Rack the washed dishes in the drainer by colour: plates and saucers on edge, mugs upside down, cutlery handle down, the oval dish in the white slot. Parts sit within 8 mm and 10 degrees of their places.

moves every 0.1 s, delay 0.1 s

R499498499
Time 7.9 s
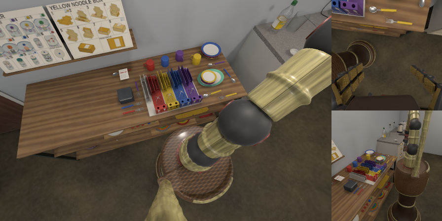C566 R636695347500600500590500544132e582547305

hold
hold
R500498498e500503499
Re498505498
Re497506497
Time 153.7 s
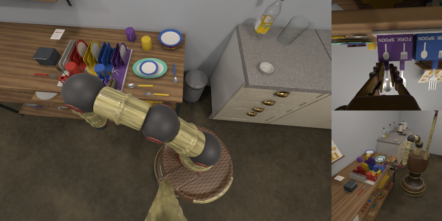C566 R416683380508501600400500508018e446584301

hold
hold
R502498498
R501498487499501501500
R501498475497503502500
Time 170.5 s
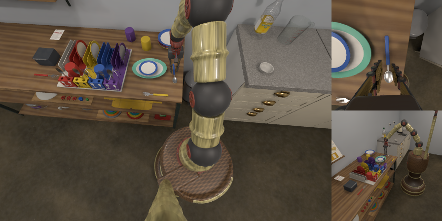C567 R514695416500600500600500505026e526552342

hold
R502506501
R503514502501499499500
R504519502
R502517502
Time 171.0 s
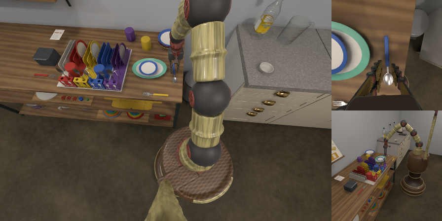C566 R514700417500600500600500506026e526555345

R502513501
R501509499
R500504499
hold
hold
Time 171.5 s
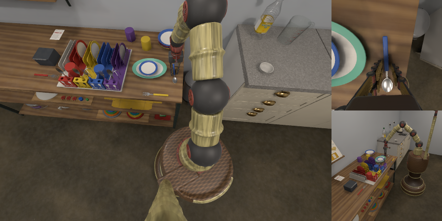C566 R515705418500600500600500506026e526557348

R500499499500500500474
hold
hold
hold
hold
hold
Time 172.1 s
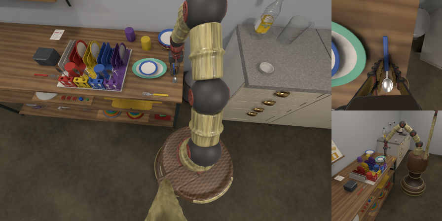C566 R515705418500600500600500506017e526558348

hold
hold
hold
hold
R499491497500498499500
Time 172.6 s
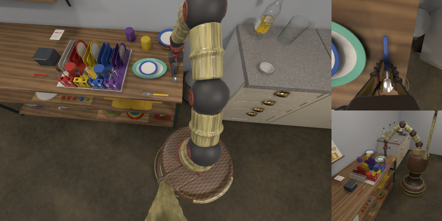C567 R515705418500600500600500506013e526558348

R497479495500496497500
R492470489500492493500
R486471481500488489500
R481475475499486487500
R479477473498485486500
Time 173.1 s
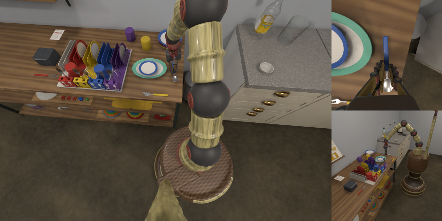C566 R511695412511599501598489519013e519550338

R479478473498485487500
R480478472499485487500
R480478472499485487500
R479478472499484487500
R478479474499485487500
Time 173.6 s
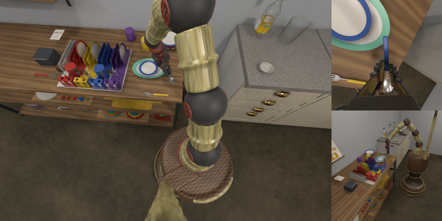C566 R502685400531595505586469541013e511545329

R477480474499485487500
R475482475499485486500
R473484476499485486500
R471486477499485487500
R470487478499485487500
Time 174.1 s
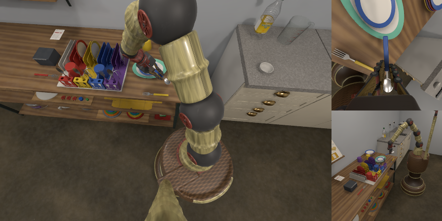C566 R489676388550585516561452562013e500542318

R469488479499485487500
R468489480500485487500
R467491482500485487500
R467492482500485487500
R466492483500485487500
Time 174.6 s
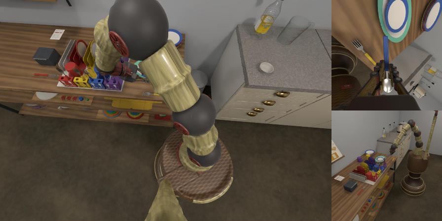C566 R471670377563570533527440576013e484546309

R465493483501485487500
R464494484501485487500
R463495485500485486500
R463495486501485486500
R463496486501486487500
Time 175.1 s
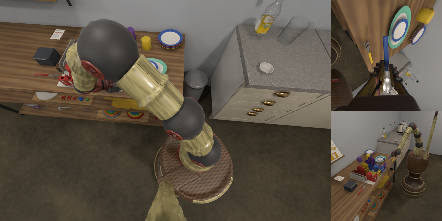C566 R453667369567554551491438578013e470554302

R463497486501486487500
R462497488501485486500
R461497488501485486500
R461497488501485486500
R461497489502485487500
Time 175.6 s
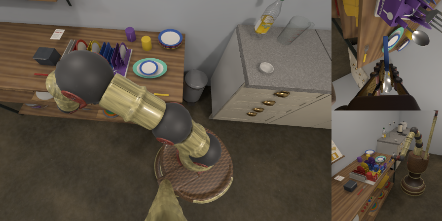C566 R432666362563536569457443570013e456564294

R461497490502485486500
R460497491502485486500
R459496492501485486500
R458496494501485486500
R458494497501485486500
